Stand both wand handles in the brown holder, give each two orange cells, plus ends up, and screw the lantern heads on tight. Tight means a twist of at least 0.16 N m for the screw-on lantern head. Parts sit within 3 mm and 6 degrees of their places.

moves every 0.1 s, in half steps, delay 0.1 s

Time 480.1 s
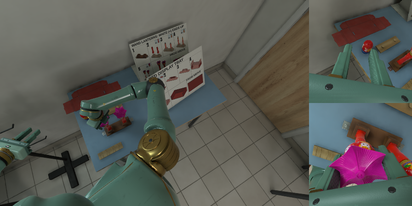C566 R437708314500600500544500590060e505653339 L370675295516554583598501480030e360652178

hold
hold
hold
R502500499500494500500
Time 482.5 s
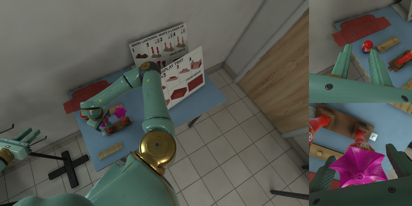C566 R437709314500600499457499410083e500632344 L370675295516554583598501481030e360652178

hold
R502500499501500502460
R502500499501500502460
R502498499500500500460
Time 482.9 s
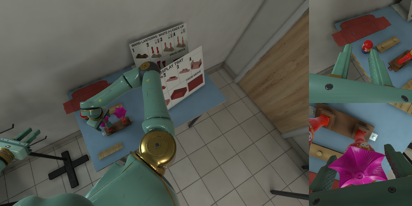C566 R437709314500600499457499410063e500632344 L370675295516554583598500480030e360652178

R500498500500500500490
R500500500500520500490
R499500498500562500490
R501500497500594500500
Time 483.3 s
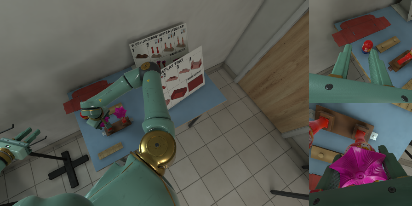C566 R437709314500600499447499415060e500632344 L370675295516554583598501480030e360652178

R501500497500604500500
R502500499500606500500
R501500497499606498500
R501500497500606500500
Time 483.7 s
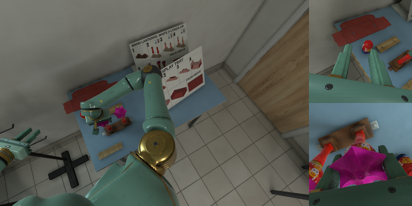C566 R437709314499600500403499477060e501637344 L370675295516554583598500480030e360652178

R501500497500604500500
R502500499498606501500
R501500497498606501500
R501500497499606498500
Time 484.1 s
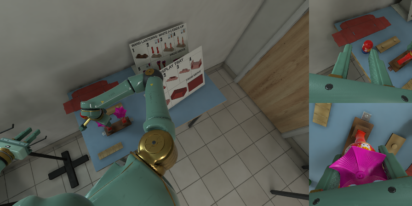C566 R437709314499600500415500552060e503642342 L370675295516554583598500480030e360652178

R501500497499606498500
R501502497498606501500
R501502497498606501500e507534489
R501502496498606501500
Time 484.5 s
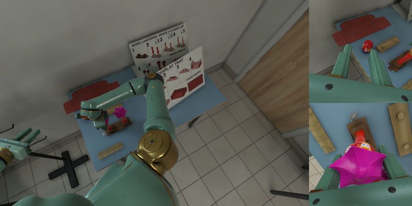C566 R437709314499600500477500597060e504646341 L370675295516554583598500480030e360652178

R501502496498606501500
R499502496497586499500
R499500496497544499500
R501500496498512501500
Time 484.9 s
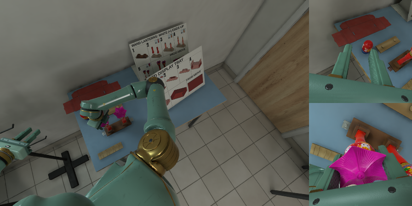C566 R437709314500600500543500590060e505652339 L370675295516554583598501480030e360652178

hold
hold
R499500498496498501523
hold
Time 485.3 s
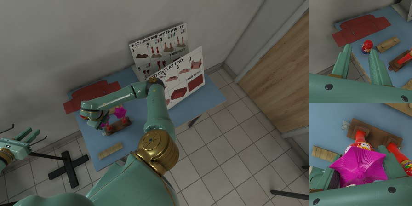C566 R437709314500600500544500590062e505653339 L370675295516554583598501481030e360652178

hold
hold
R502500499500496500500
R502500499500464500500
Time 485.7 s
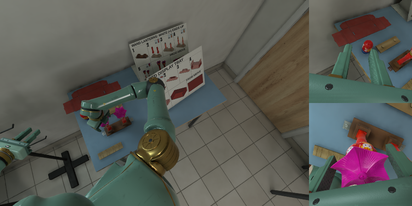C566 R437709314499600499544501590083e506653339 L370675295516554583598500481030e360652178

R500500500500424500500
R500498500500400500500
R500498500500394500500
R500498500500394500500
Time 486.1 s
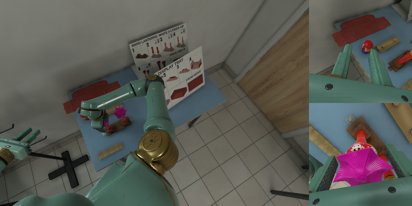C566 R437709314500600499489501599083e505649340 L370675295516554583598500481030e360652178

R500498500500394500500
R500498500498394501500
R502500499498396501500
R502500499500396500500
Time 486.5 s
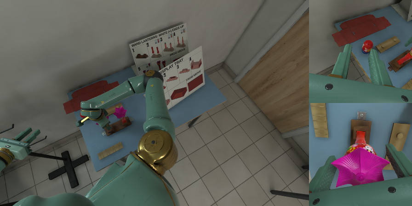C566 R437709314500600499422500562083e503644342 L370675295516554583598501481030e360652178

R500498500500394500500
R499498498500394500500e492482502
R499500498499394498500
R500500500500394500500
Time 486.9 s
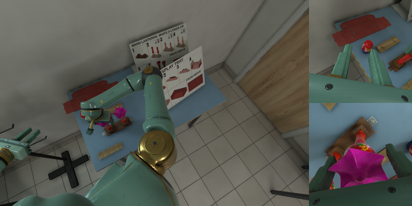C566 R437709314500600499401500489083e502639343 L370675295516554583598501481030e360652178

R502498499500394500500
R502498499500394500500
R500498500500398500500
R500498500500430500500
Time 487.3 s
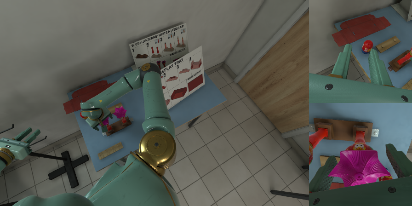C566 R437709314499600499438499422083e500634344 L370675295516554583598500481030e360652178

R500498500499472498500
hold
R500500500500500500500
R502500499500500500460
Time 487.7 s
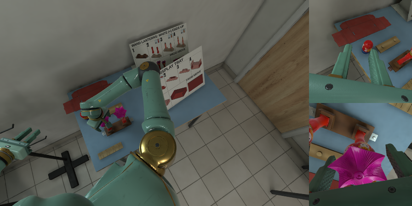C566 R437709314500600499457499410083e499632344 L370675295516554583598500480030e360652178

R502500499500500500460
R500498500500502500460
R500498500500502500490
R500498500500502500490
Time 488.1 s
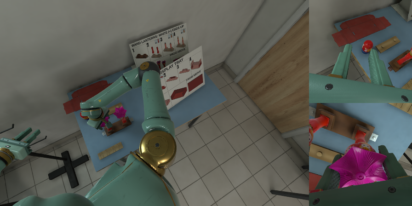C566 R437709314500600499456499410060e499632344 L370675295516554583598501480030e360652178

R500500500501532502490
R500500500501572502500
R502500499500592500500
R501500497500598500500
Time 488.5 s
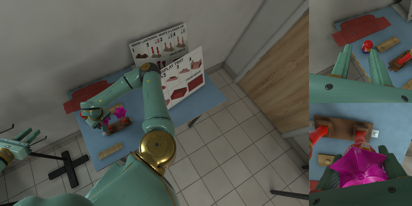C566 R437709314500600499429499430060e500633344 L370675295516554583598501480030e360652178

R501500497500598500500
R501500497500598500500
R499500498500598500500
R499500498500598500500
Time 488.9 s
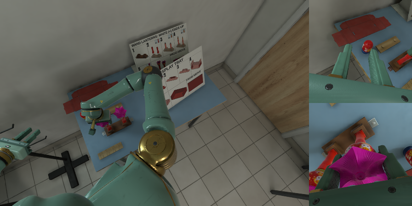C566 R437709314500600499400500495060e502638343 L370675295516554583598500480030e360652178

R501500497500598500500
R502500499500598500500e510530493
R502500499500600500500
R501502497500598500500
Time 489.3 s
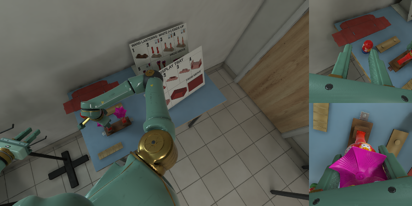C566 R437709314500600500422500563060e503643342 L370675295516554583598500480030e360652178

R501500497500598500500
R501500497499598498500
R501502497497598499500
R501502497498596501500
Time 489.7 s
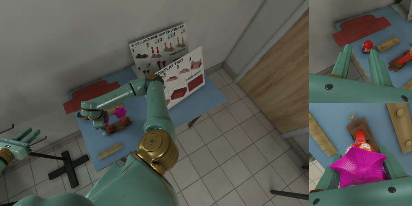C566 R437710314500600500484500599060e504648340 L370675295516554583598500480030e360652178

R501502497498580501500
R501502496497558499500
R501502496497538499500
R501502496497526499500
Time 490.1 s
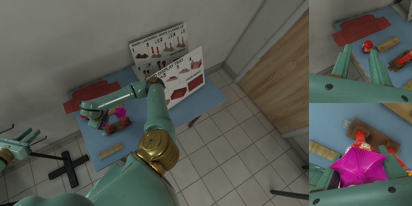C566 R437710314500600500535500594060e505652339 L370675295516554583598501480030e360652178

R501502497498514501500
R501502497498506501500
hold
hold
R499502498498504501524
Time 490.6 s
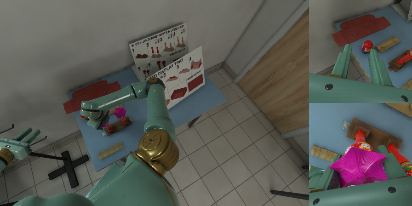C566 R437710314500600500542500591060e505653339 L370675295516554583598501481030e360652178

hold
hold
hold
R500490500
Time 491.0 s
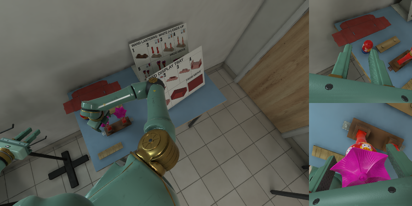C566 R437710314500600499544501590084e505653338 L370675295516554583598500480030e360652178

R502466499
R503440497
R506416494
R512402492
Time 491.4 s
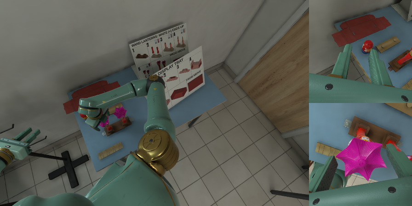C566 R438701313499600499544501590084e505650340 L370675295516554583598501480030e360652178

R519396486
R531400478
R543412470497500499500
R550430466
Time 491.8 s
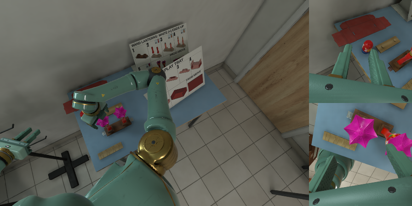C566 R443680310499600500544501590084e506640343 L370675295516554583598500480030e360652178

R547458469
R537482476
R519494488
hold
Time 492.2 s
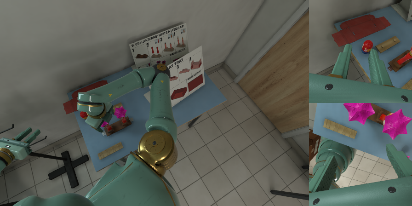C566 R452672304499600499544501590084e510635344 L370675295516554583598500480030e360652178

hold
hold
hold
hold
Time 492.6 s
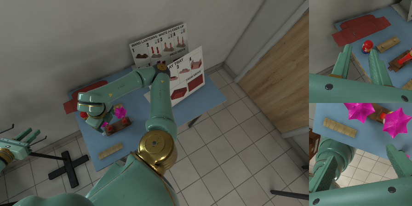C566 R452672304500600499544501590084e510635344 L370675295516554583598500480030e360652178

hold
hold
hold
hold
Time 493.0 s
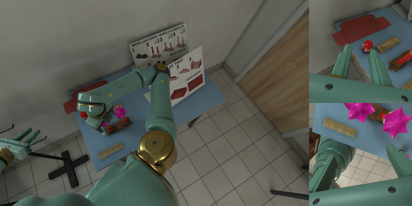C566 R452672304500600499544501590084e510635344 L370675295516554583598501480030e360652178

hold
hold
hold
hold
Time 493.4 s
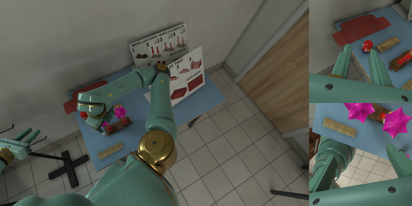C566 R452672304500600499544501590084e510635344 L370675295516554583598501480030e360652178

done
